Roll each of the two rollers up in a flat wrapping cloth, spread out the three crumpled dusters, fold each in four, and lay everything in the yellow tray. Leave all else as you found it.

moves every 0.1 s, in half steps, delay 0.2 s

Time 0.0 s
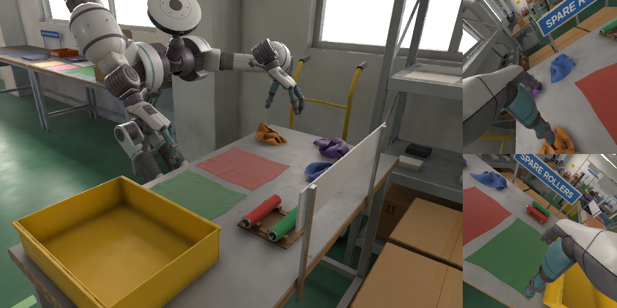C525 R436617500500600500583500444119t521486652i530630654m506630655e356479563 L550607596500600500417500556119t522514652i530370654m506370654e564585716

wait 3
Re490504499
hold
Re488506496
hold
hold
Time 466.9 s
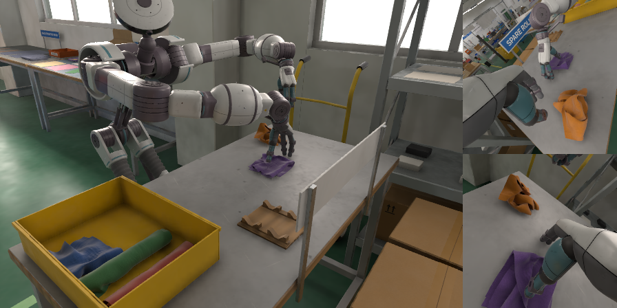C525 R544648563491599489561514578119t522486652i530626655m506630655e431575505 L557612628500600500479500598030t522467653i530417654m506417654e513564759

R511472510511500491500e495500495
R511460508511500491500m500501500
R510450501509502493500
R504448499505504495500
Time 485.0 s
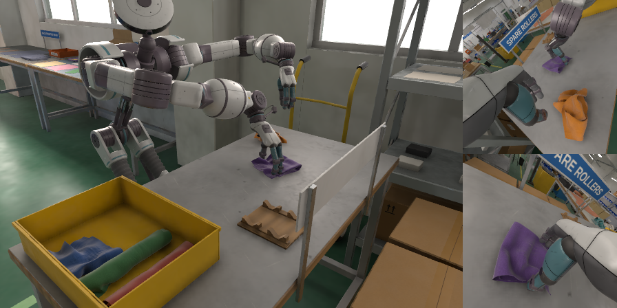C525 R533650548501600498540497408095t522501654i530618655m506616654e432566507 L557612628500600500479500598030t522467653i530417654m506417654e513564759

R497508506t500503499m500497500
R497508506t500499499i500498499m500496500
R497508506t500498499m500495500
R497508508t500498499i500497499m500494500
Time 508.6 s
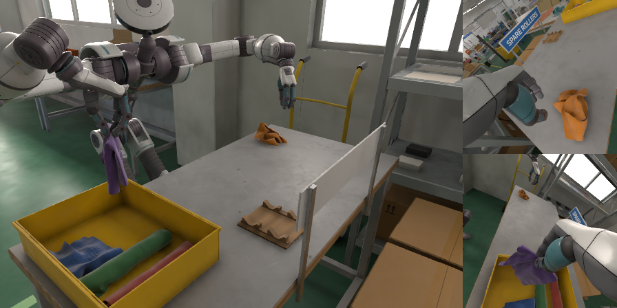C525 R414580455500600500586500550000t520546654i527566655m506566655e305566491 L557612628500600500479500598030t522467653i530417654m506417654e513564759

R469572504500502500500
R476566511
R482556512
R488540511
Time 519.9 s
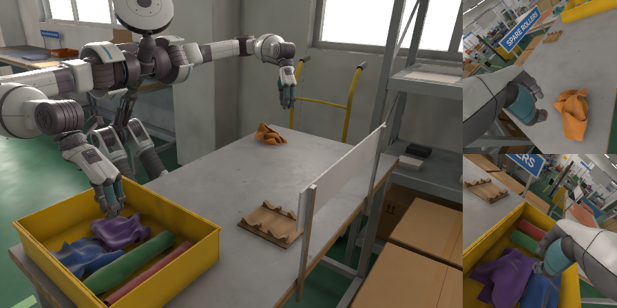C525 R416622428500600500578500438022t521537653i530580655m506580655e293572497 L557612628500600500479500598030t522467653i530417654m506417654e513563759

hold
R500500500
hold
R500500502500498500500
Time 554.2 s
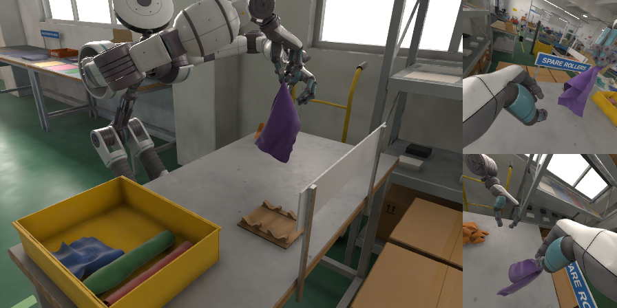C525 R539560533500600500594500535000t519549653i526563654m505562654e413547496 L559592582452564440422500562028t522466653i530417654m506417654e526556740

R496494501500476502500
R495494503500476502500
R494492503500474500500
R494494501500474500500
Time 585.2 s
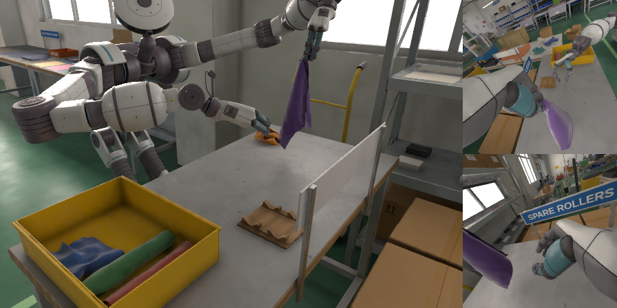C525 R518597514556558560573500432028t522533653i530582654m506582655e355582479 L563547557483598503523501597000t519450653i529436655m506443652e537539671

L498498500500530500500
L498500500500530500500
L496500497502532500500
L496500497502532500500
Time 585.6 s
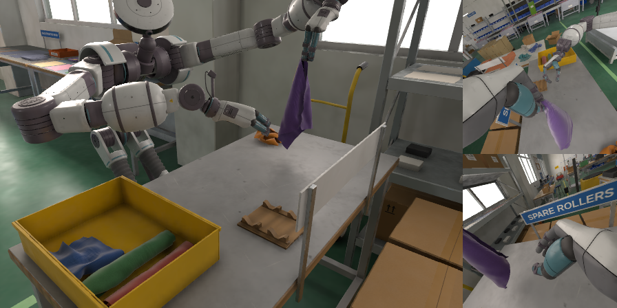C525 R518597514556558560573500432028t522533653i530582654m506582655e355582479 L563547557484599507544501590000t519450653i529436655m506443652e536539663

L496500497502530500500
L498500498500530498500
L498500500500530498500
L498500500502528500500
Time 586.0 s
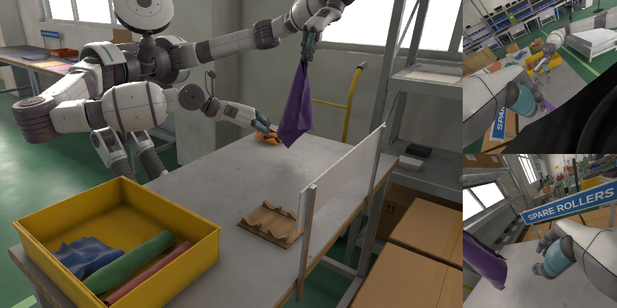C525 R518598514556558560573500432028t522533653i530582654m506582655e355582479 L562547557486598510563501578000t519450653i529436655m506443652e534539653

L498500500502524500500
L498500498502516500500
L498500500502510500500
L500500500500506498500
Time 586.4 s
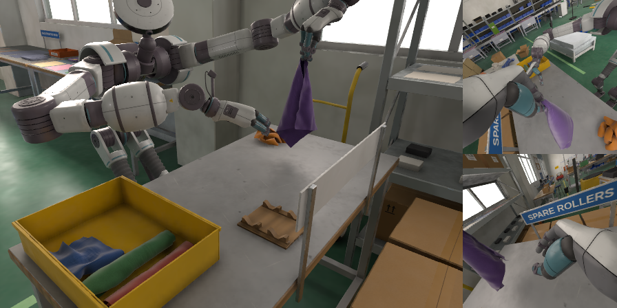C525 R518597514556558560573500432028t522533653i530582654m506582655e355582479 L562547557489599513577501564000t519450653i529436655m506443652e531538644

Le496492501
hold
L500500500502500500500
L498498500
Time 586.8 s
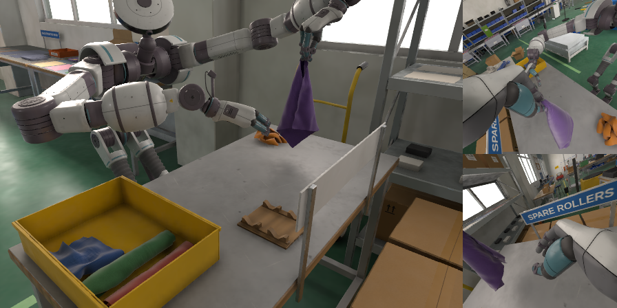C525 R518598514556558560573500432028t522533653i530582654m506582655e355582479 L562547557490599513580500560000t519450653i529436655m506443652e530537642

hold
hold
hold
hold
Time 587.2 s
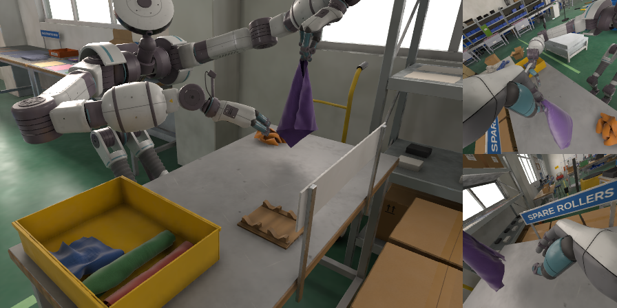C525 R518598514556558560573500432028t522533653i530582654m506582655e355582479 L562547557490598514580500560000t519450653i529436655m506443652e529536641

hold
hold
hold
hold
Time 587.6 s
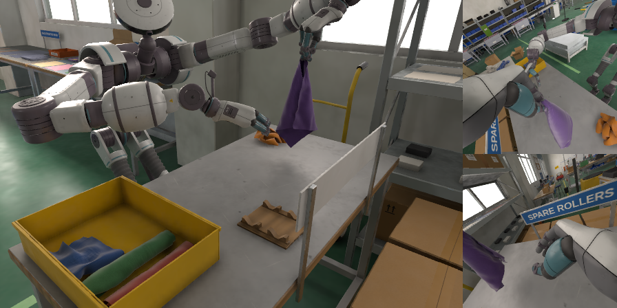C525 R518597514556558560573500432028t522533653i530582654m506582655e355582479 L562547557490598514580500560000t519450653i529436655m506443652e529536641

hold
hold
hold
hold
hold
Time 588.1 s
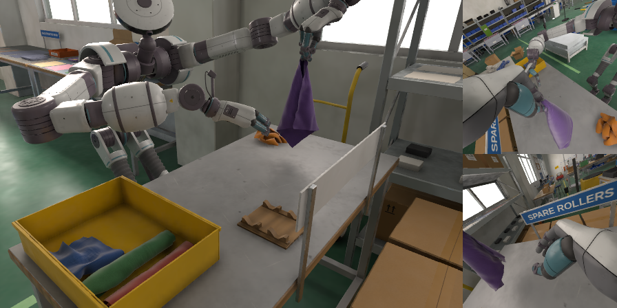C525 R518597514556558560573500432028t522533653i530582654m506582655e355582479 L562547557490598514580500560000t519450653i529436655m506443652e529536641

hold
hold
hold
hold
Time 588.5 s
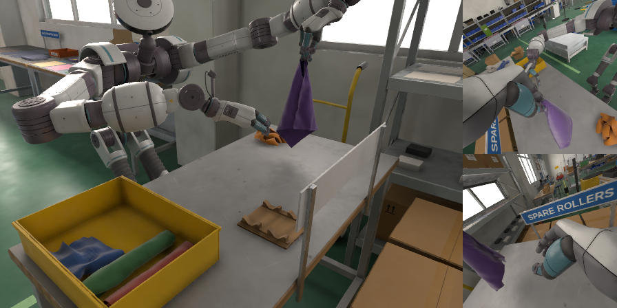C525 R518598514556558560573500432028t522533653i530582654m506582655e355582479 L562547557490598514580500560000t519450653i529436655m506443652e529536641

hold
R509504507500504498500
R518508515502506498500
R529512526502508498500e532512502
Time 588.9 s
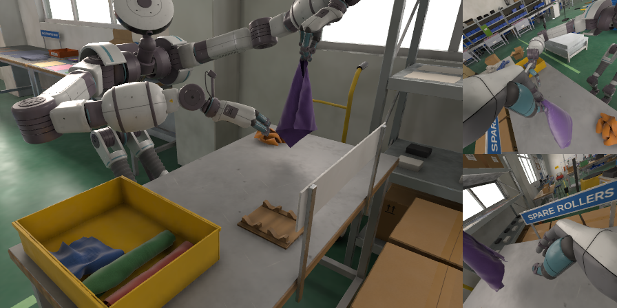C525 R518597514556558560573500432028t522533653i530582654m506582655e355582479 L562547557490598514580500560000t519450653i529436655m506443652e529536641

R536512531502510498500e538512501
R541514538501512496500
R543520538503514496500
R547516541503514496500
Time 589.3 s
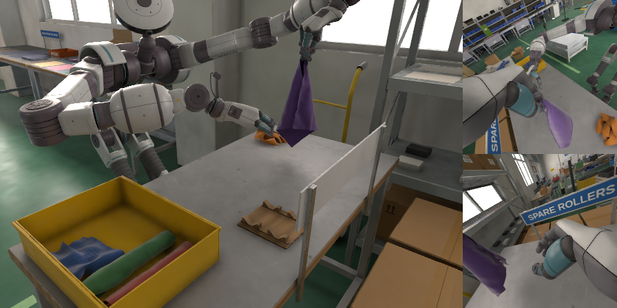C525 R523599519560556557569500428028t522533653i530582654m506582655e361584480 L562547557490598514580500560000t519450653i529436655m506443652e529536642

R547518541503514496500
R545516540503514496500e559536514
R545518540503516496500e558536516
R545516542503514496500e562538521
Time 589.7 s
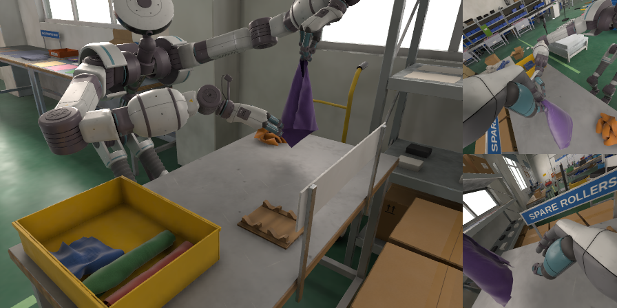C525 R533603527566553552562500422028t522533653i530582654m506582655e372592482 L562547557490598514580500560000t519450653i529436655m506443652e529536641

R543518540503514496500e560540522
R529510524
hold
hold
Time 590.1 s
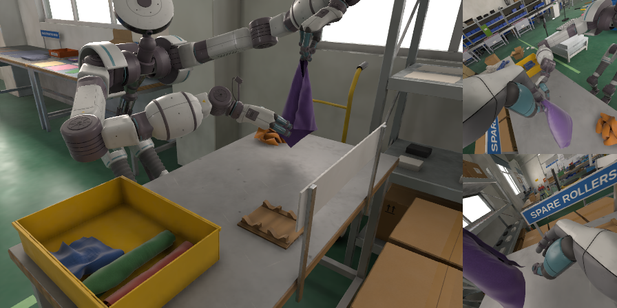C525 R542606535573551547554500416028t522533653i530582654m506582655e385600486 L562547557490598514580500560000t519450653i529436655m506443652e529536642

hold
hold
hold
hold
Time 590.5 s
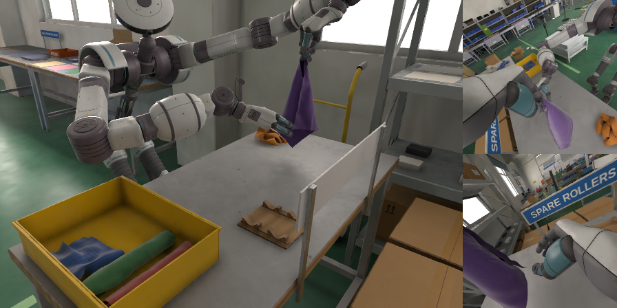C525 R544607536573550546553500415028t522533653i530582654m506582655e387601487 L562547557490598514580500560000t519450653i529436655m506443652e529536642

hold
L500500500
hold
R505500505
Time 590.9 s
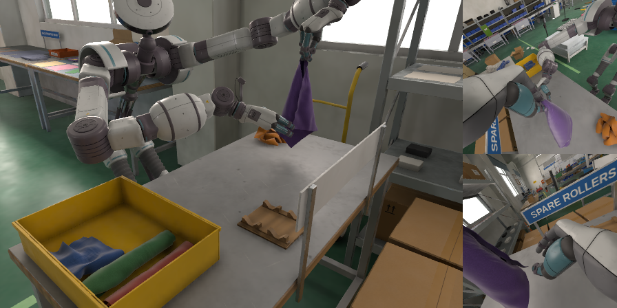C525 R544607537573550546553500415028t522533653i530582654m506582655e387601487 L562547557490598514580500560000t519450653i529436655m506443652e529536642

R515502510
R522504513
R524504513
R522504515
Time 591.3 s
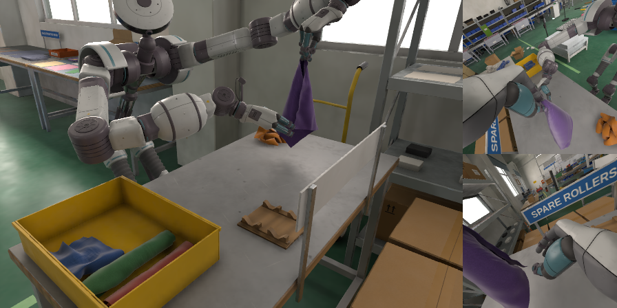C525 R544607537573550546553500415028t522533653i530582654m506582655e388601487 L562547557490598514580500560000t519450653i529436655m506443652e529536642

R520504513
R522502513e525500507
R522502515e525498507
R522502515e523500507
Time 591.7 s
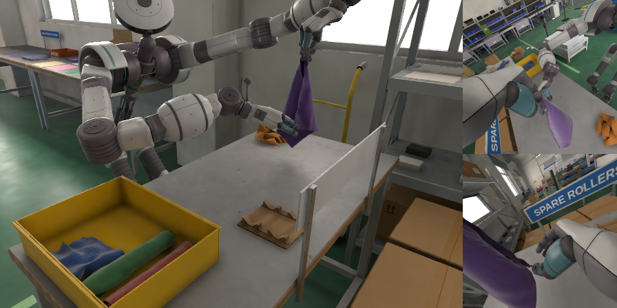C525 R550608540573550546553500415028t522533653i530582654m506582655e393603489 L562547557490598514580500560000t519450653i529436655m506443652e529536642

R522502515e525502509
R520500513
R519500511
R513500508
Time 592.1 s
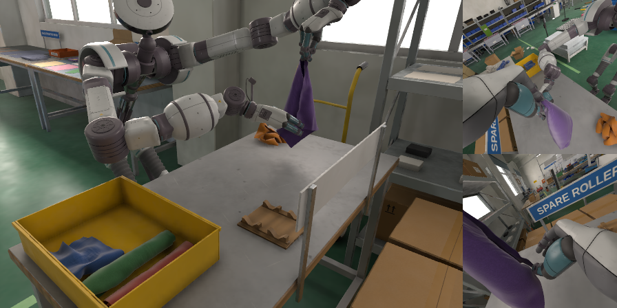C525 R554608544573550546553501415028t522533653i530582654m506582655e399603491 L562547557490598514580500560000t519450653i529436655m506443652e529536641

R509502505
R506500503
hold
hold
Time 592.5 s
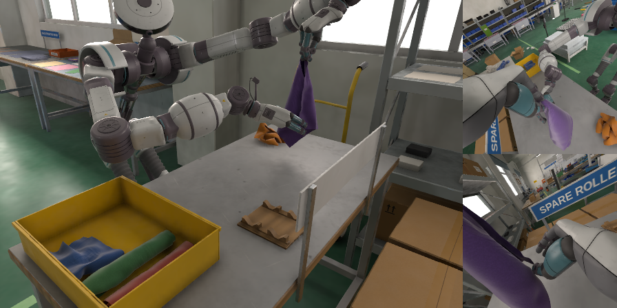C525 R557608545573550546553500415028t522533653i530582654m506582655e402603493 L562547557490598514580500560000t519450653i529436655m506443652e529536641

hold
hold
hold
hold
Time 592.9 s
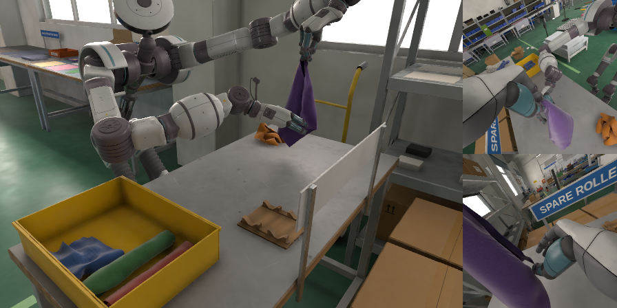C525 R558608546573550546553500415028t522533653i530582654m506582655e402603493 L562547557490598514580500560000t519450653i529436655m506443652e529536641

hold
hold
hold
hold
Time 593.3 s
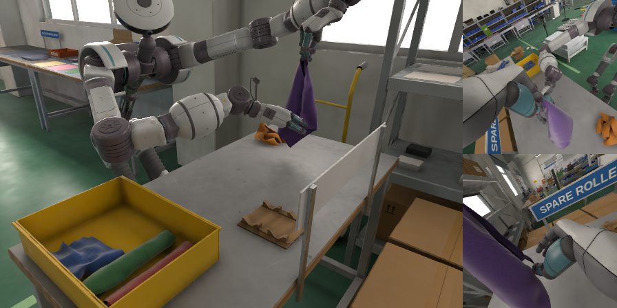C525 R558608546573550546553500415028t522533653i530582654m506582655e402603493 L562547557490598514580500560000t519450653i529436655m506443652e529536641

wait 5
R498500502
R497502504
R495502505
R495502507
R493500509
R495502509
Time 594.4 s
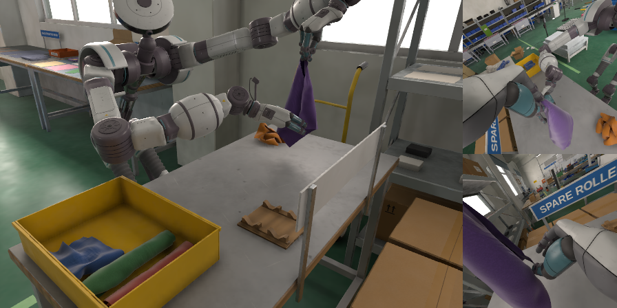C525 R557608546573550546553500415028t522533653i530582654m506582655e402604493 L562547557490598514580500560000t519450653i529436655m506443652e529536641

R495500505
R497500504
hold
hold
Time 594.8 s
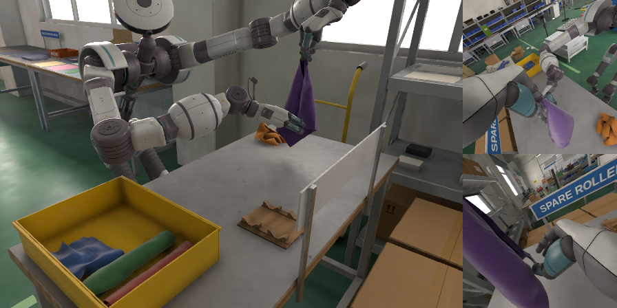C525 R556609548573550546553500415028t522533653i530582654m506582655e402605493 L562547557490598514580500560000t519450653i529436655m506443652e529536641

hold
hold
hold
hold
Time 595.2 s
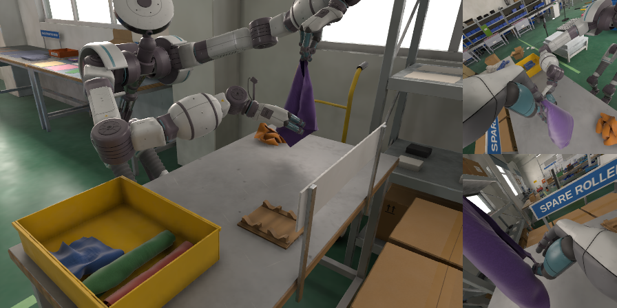C525 R556609548573550546553500415028t522533653i530582654m506582655e402605493 L562547557490598514580500560000t519450653i529436655m506443652e529536641

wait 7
R502502502
R504502503500498500500
R507500505
R509500505500496500500e508492501
R511500508500496500500e510490501
R511500506500496500500
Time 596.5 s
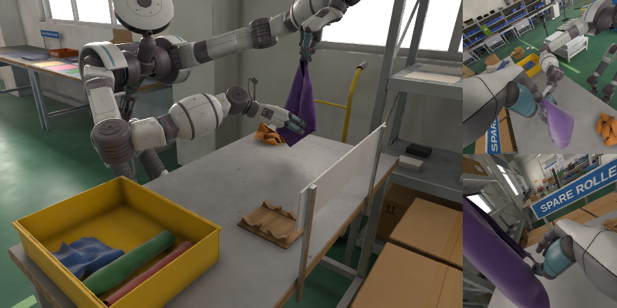C525 R556609548573550546553500415028t522533653i530582654m506582655e402605493 L562547557490598514580500560000t519450653i529436655m506443652e529536641

R513500506500496500500
R511502506500496500500
R509502505500496500500
R507502505500496500500
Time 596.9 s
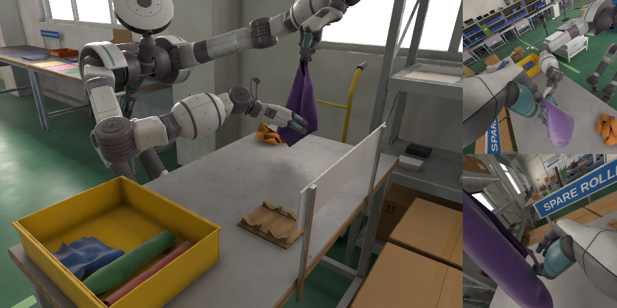C525 R559609550572550548556500417028t522533653i530582654m506582655e404603494 L562547557490598514580500560000t519450653i529436655m506443652e529536641

R508500503
R506500503
hold
hold
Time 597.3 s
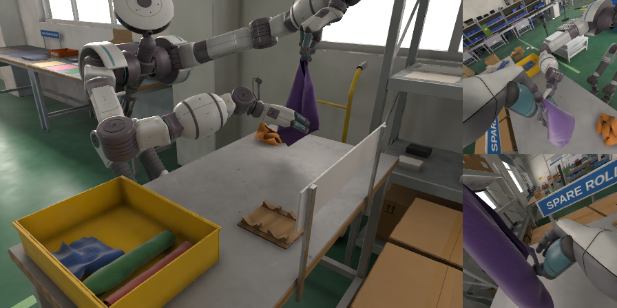C525 R561609551570550550558500419028t522533653i530582654m506582655e406603494 L562547557490598514580500560000t519450653i529436655m506443652e529536641

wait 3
R498500502
R494500503
R491502507
R489502509
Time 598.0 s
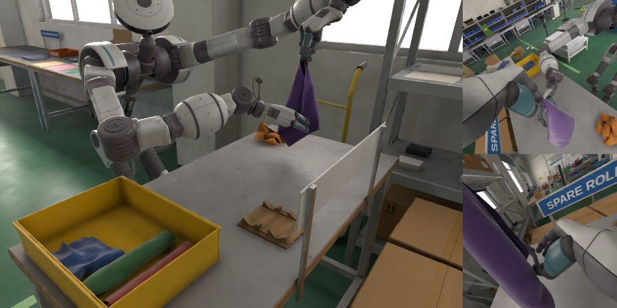C525 R561609552570550550558500418028t522533653i530582654m506582655e406603494 L562547557490598514580500560000t519450653i529436655m506443652e529536641

R489504509
R489502509e491498495
R489502509
R491500507
